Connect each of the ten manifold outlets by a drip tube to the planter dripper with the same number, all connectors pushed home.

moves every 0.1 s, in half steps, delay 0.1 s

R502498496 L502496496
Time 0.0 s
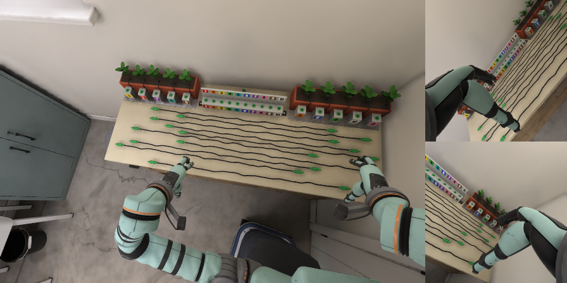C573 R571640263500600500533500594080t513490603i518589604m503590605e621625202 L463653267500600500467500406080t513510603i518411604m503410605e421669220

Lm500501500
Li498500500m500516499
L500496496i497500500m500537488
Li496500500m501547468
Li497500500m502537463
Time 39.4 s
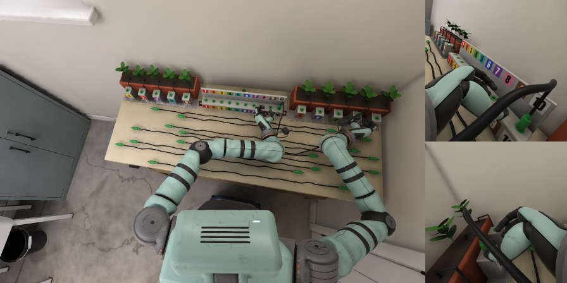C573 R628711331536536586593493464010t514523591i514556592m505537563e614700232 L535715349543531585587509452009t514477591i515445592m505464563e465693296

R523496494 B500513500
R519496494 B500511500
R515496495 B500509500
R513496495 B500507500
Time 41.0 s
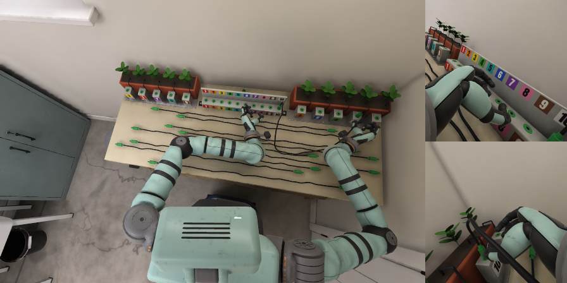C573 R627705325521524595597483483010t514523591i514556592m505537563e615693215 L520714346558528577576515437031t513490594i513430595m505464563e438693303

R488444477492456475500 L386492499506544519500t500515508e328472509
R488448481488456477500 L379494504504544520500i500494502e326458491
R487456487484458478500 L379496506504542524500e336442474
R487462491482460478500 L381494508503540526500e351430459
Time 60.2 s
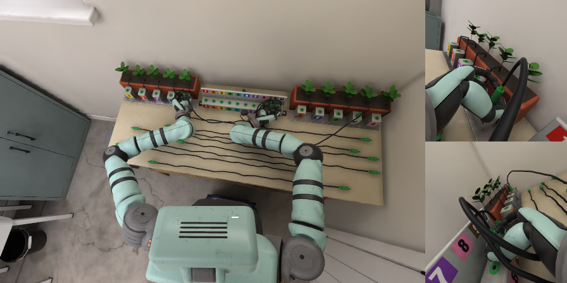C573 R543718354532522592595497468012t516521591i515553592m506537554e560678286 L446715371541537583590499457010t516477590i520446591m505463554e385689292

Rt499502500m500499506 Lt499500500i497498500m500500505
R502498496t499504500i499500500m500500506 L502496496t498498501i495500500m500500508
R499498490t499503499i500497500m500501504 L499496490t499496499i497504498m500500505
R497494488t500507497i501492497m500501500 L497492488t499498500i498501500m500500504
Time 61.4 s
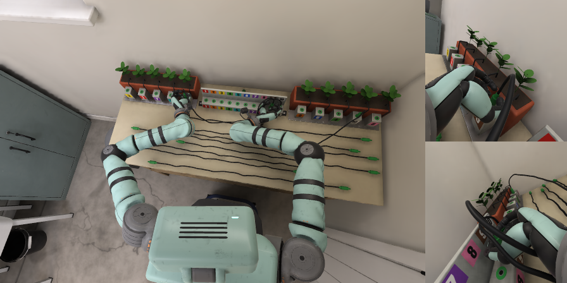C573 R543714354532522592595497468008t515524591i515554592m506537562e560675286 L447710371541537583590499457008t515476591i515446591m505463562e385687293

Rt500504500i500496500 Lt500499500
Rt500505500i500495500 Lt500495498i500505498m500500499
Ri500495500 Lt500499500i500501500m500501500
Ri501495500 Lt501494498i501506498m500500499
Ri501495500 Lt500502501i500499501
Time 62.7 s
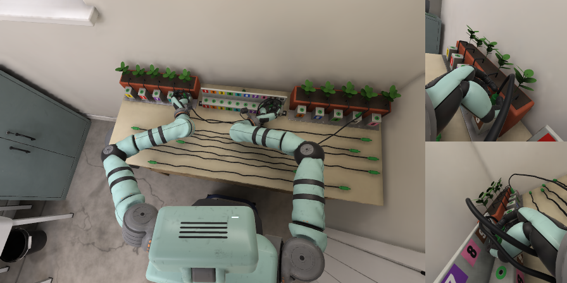C573 R543714354532522592595497468000t515530590i517545591m506537559e560675286 L447710371541537583590499457006t515474590i515447591m505464562e385687293

Ri501492496m500500497
Rt501508496
Rm500500498
Rt501509496i500491495m500500498
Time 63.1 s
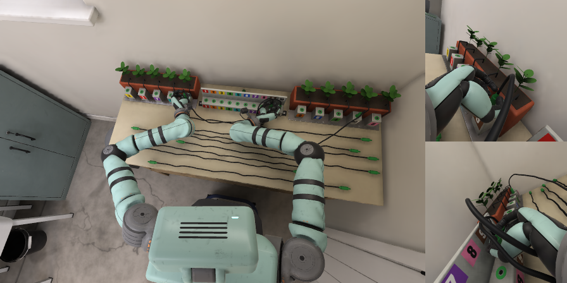C573 R543714354532522592595497468000t515530590i518545591m506537556e560675286 L447710371541537583590499457006t515474590i515447591m505464562e385687293

Rm500500498
Rt501510495
R502500498i501491494m500501498
R502504500i501490494
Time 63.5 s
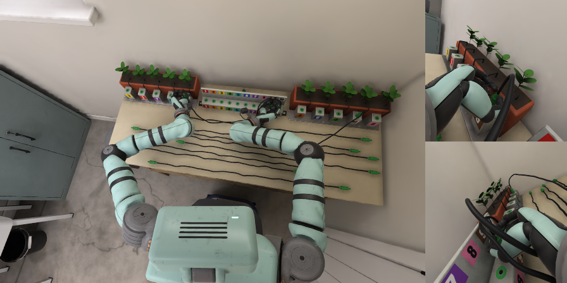C573 R543714354532522592595497468000t515530590i517545591m506537554e560675286 L447710371541537583590499457006t515474590i515447591m505464562e385687293

R504510498t501511495
R504518498t501513494i502489493 L502498502
R504522500t501514493i502487492
R506524501t500515492i502486491 L504498504
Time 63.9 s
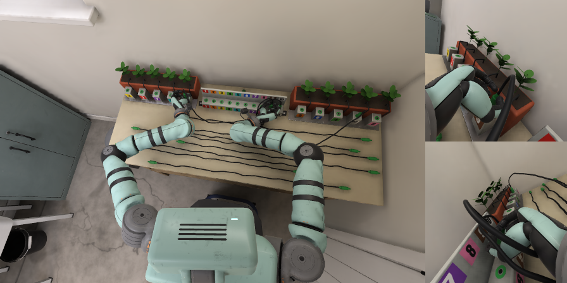C573 R543715355532522592595497468000t516531590i517545591m506538552e560677286 L446710371541537584590499457006t515474590i515447591m505464562e385687293

R510524501
R510518501
R506518497
R504514496t500514493i502487492m500500501 Lt500496500i500504500
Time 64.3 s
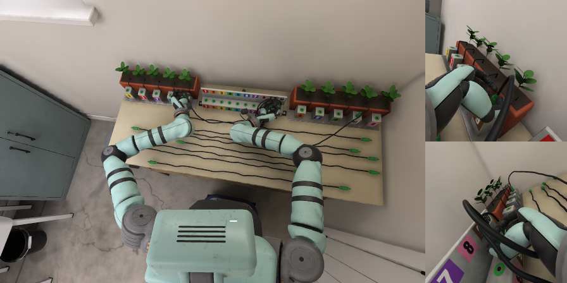C573 R543716355531522592595497468000t517531589i517544591m506538552e560679285 L446710371541537584590499457006t515474590i515447591m505464562e386687293

R502504496t499508496i501494495m500499503 L504498500t500495500i500505500
R500496496t498498500i499504500m500499505 L502496496
R500494496t498493502i498510501m500498507 Lt500502500i501505500
R500492496t498492502i497511501m500499507 L501494494i501505500
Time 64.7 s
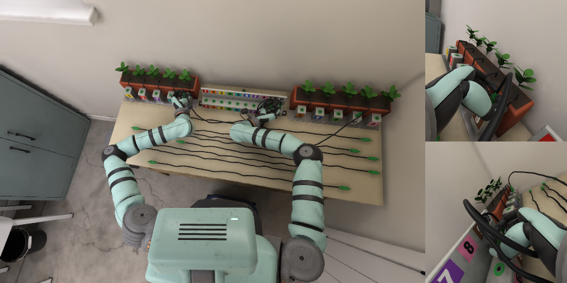C573 R543716355532523592595497468000t516530589i517547591m506537556e560677286 L447711371541537583590499457000t515470590i515452592m505464562e385687293

R501490494t498493501 Li501505500
Rt499497500i499503500 Lt500499499i500501499
R500494496 Lt501492497i501505496m500500498
Rt500501500 L502498498t501489495i501507494m500500497
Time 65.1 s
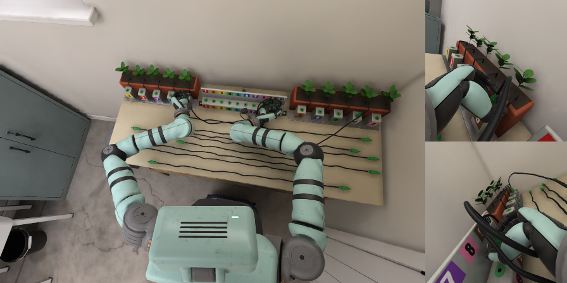C573 R543715354532522592595497468011t514523591i514556592m506536562e560676286 L447710371541537583590499457001t515473590i516455592m505464562e385687293

L502500500t501492498i501506497
L500504500m500500497
L498512500t500494498m500500497
R502498500 L498522500t500492497i501508496
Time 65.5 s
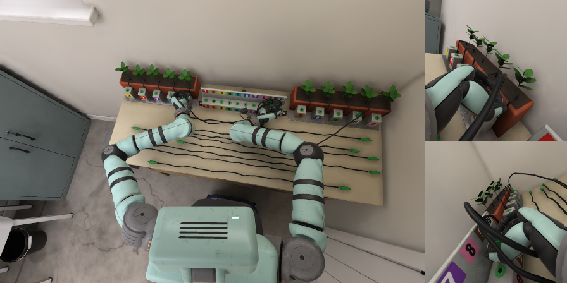C573 R543715354532522592595497468010t514524591i514556592m506536562e560676286 L447711371541537584590499457000t515470589i516456591m505463559e385688292

R502498504 L500526500t500490496i501509495m500500497
L500530500t500489495i501509495
R500500504 L498530504t500488494i501510494m500500497
L495528506t500487493i501512493
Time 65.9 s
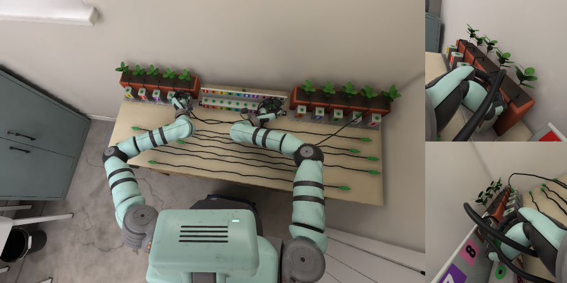C573 R543715354532522592595497468010t514524591i514556592m506536562e560677286 L447713371541536584590500456000t517468589i517457590m505463556e386689292

L496524498m500500498
L497518492t499488493i502509495
R500498498 L499508490t498494496i500502499m500500502
R498496496 L501498490t497503500i499491503m500500505
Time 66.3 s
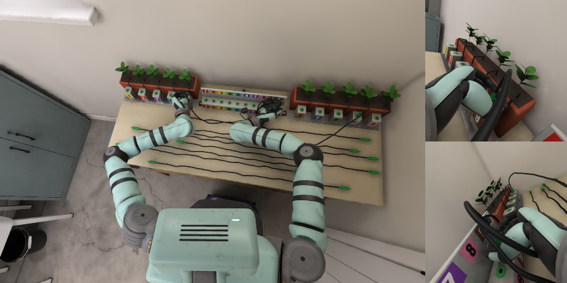C573 R543715355532522592595497468009t514524591i514555591m506536562e560677286 L446713373541537584590499457000t518468590i517460588m505463554e386689292

L501494490t497508501i498485504
R499494494 L501492492t497509502i498485504m500500503
L499490492t497509501i498488502m500500502
Lt498504500i499496500m500500504
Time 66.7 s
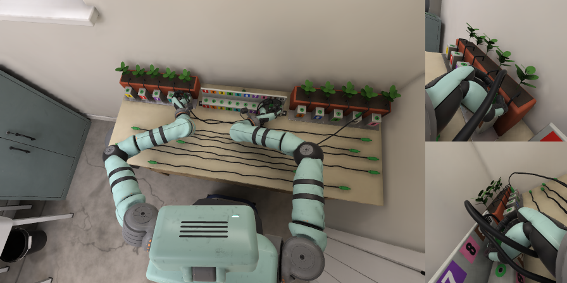C573 R543715354532522592595497468009t514524591i514556592m506536562e560676286 L446712372541538583590499457008t515475591i515446592m505464558e385688292

L500494496t500501500i499500500
Lt500499500i500502500
L502498498
hold
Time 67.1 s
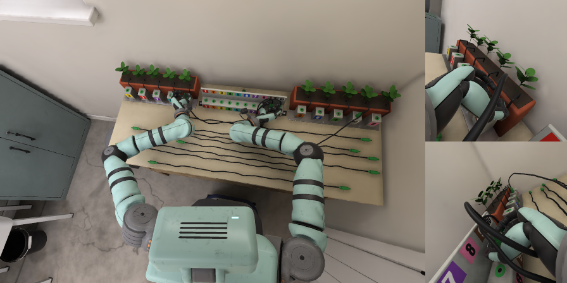C573 R543715354532522592595497468009t514524591i514556592m506536562e560676286 L446712371541537583590499457010t514477591i514444592m505464562e385688292

hold
R498498484t500499500 L496496483
R493498471500498500500 L489496471500502500500
R487496465500490500500 L487496467502510500500e470488481
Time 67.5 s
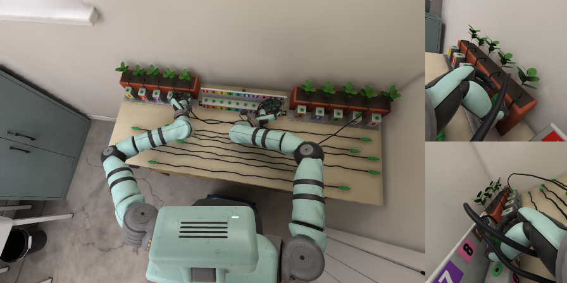C573 R542715352531522592595497469010t514523591i514556592m506536562e560674286 L445712368541537583590499456010t514477591i514444592m505464562e383688291

R486496462500482500500 L487496465502518500500
R489498469500480500500 L489498469500520500500
R492498475500484500500 L492498475500518500500
R497498486500492500500 L497498486500510500500
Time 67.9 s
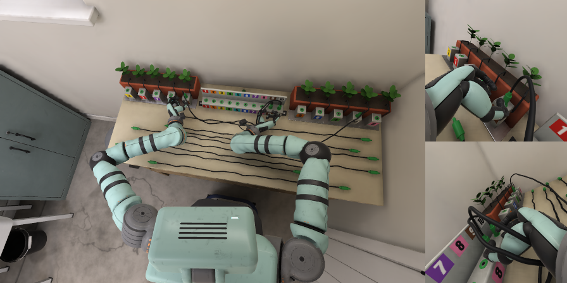C573 R539715346519522596598497481010t514523591i514556592m506536562e564672286 L443712362551537578584499446010t514477591i514444592m505464562e376685286

L501498494
hold
hold
R503496492500490500500e517498496 L499494494502508502500
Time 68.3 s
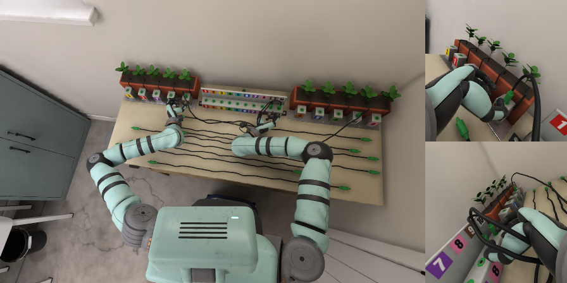C573 R538715345517523596598496483010t514523591i514556592m506536562e565671285 L443712361553537576582499443010t514477591i514444592m505464562e374684284

R505494486498478498500t501501499 L493492491506516503500
R508490481497468494500 L487492489510522505500
R510488479495460489500 L485492486509526507500
R516484476495454487500 L481490486509530507500
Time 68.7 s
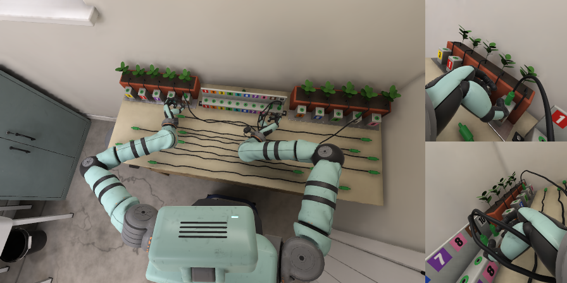C573 R539714342496525597599492506010t515523590i514556592m506536562e577670281 L440711359563535569572505431010t514477591i514444592m505464562e368681278

R525482472495450485500e592488445 L475488487511532509500
R533478469498450482500 L471486489509534511500
R540476466498452478500t500500501 L469486491509534513500
R546474466498454476500 L469486491507534515500
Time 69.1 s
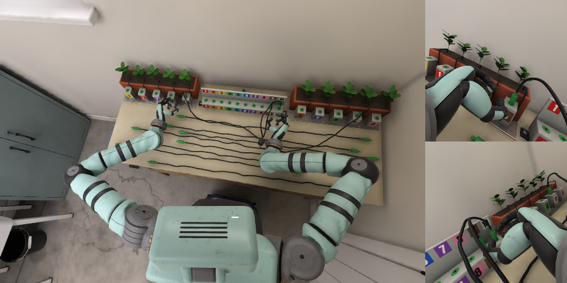C573 R545710335465531589588479542009t515524590i514556592m506536562e597665266 L434709357576536554552516416010t514477591i514444592m505464562e361673270

R554472465501454474500 L467486491505532515500
R566470464501456472500 L467486493504532517500
R574472463501460468500e553446389 L468488495502530520500
R586474462502462464500e539448385 L470490495500530524500
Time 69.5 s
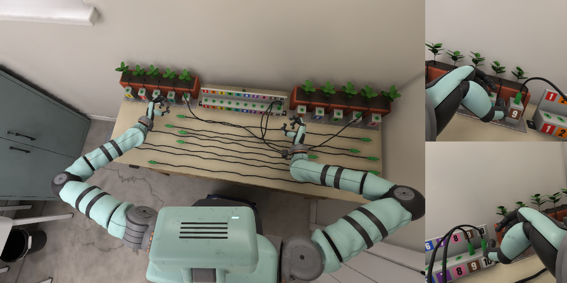C573 R557704327446541574564462567010t515523591i514556592m506536562e612654243 L427707355581546536528524407010t514477591i514444592m505464562e357667263

R598474461502466462500 L472490495497530526500
R606480462502472460500 L476492496497526528500
R610486465500476458500 L482494496497524530500
R611492471498482458500 L492498495495522532500
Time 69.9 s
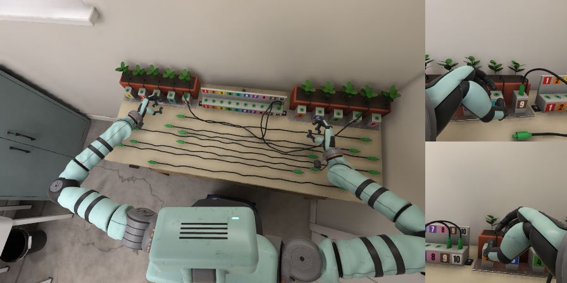C573 R577701320445554564537448577010t515523591i514556592m506536562e617648223 L422706354577561521506525403010t514477591i514444592m505464562e356669260

R609500475498490458500 L500502496495520534500
R609508479494494457500 L509504495494518536500
R612512481492498455500 L517508494494516538500
R610518485489504453500 L525512492496514542500
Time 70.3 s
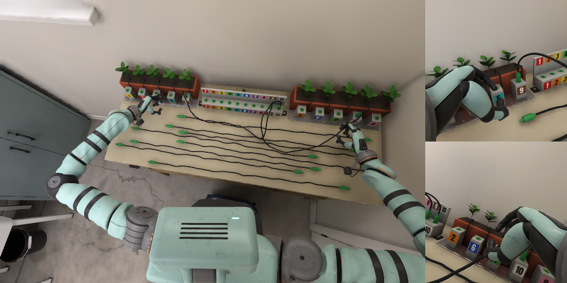C573 R606703314465574557511442581010t515523591i514556592m506536562e617645210 L423708353558581506484519403010t514477591i514444592m505464562e358662265

R605526490485508452500 L533516493495512546500
R595532497478512456500 L537520492497508548500
R578534502476516457500 L539522494499504548500
R558528504477518464500 L533518495502500542500
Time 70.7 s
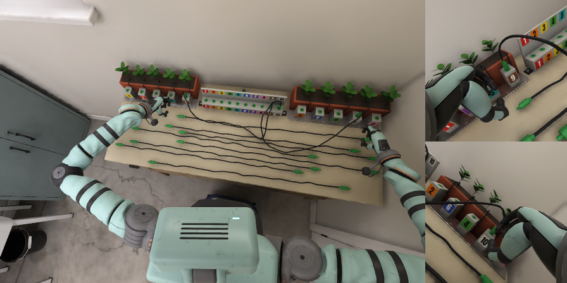C573 R628711313497588547500453589010t515523591i514556592m506536562e617646211 L430714352526597501473509404010t514477591i514444592m505464562e363663274

R540524504477516472500 L527516495505498535500
R528524505476514476500e506522517 L525516494505496533500
R526528505472518475500e508534521 L525520494504494539500
R527532507466522475500 L525524492505492547500
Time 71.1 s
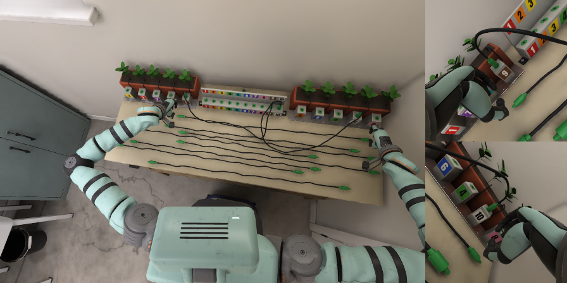C573 R636717313517594531503468595010t515523591i514556592m506536562e617648214 L434718351502600504473505404010t514477591i514444592m505464562e367666280

R517526510466522479500 L521524494508490545500
R507522509468520481500 L516520498508488539500
R502514504475514485500 L508514497507490531500
R498506502483510490500 L502508496506494523500
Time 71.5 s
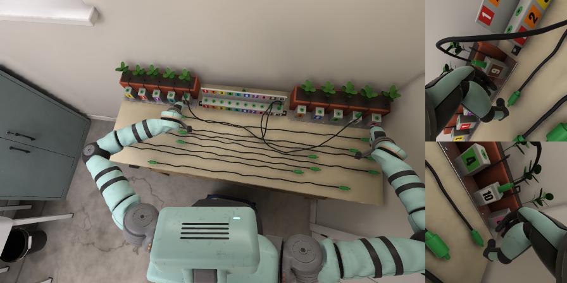C573 R641724315535594501515493599010t515523591i514556592m506536562e618654223 L438723351469595509481503402010t514477591i514444592m505464562e379672292

R496500500490506495500 L500502496
hold
L498498498500500502500
hold
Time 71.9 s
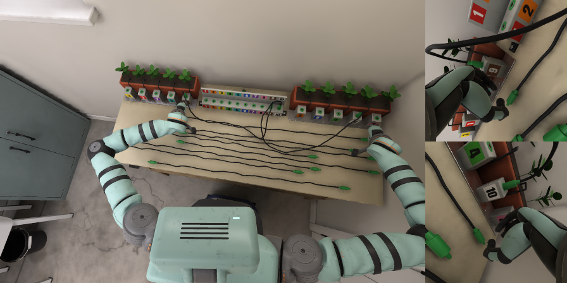C573 R641724314537593496518497598010t515523591i514556592m506536562e618655225 L438724351463593510482503402010t514477591i514444592m505464562e381673293

hold
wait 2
R496496498 L496498498
R494496497 L494498497
L496498498
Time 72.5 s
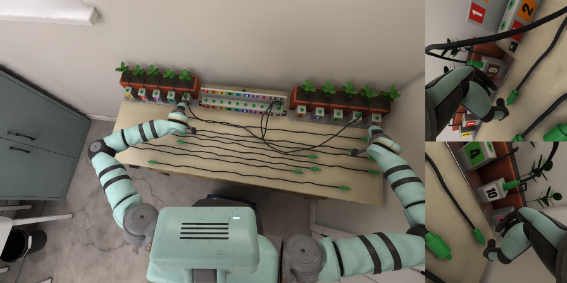C573 R640725314537593497518496598010t515523591i514556592m506536562e618655225 L438724351463592510482503402010t514477591i514444592m505464562e381673293

hold
hold
R498518500 L498518500500498498500
R500538502500502500500 L500538500
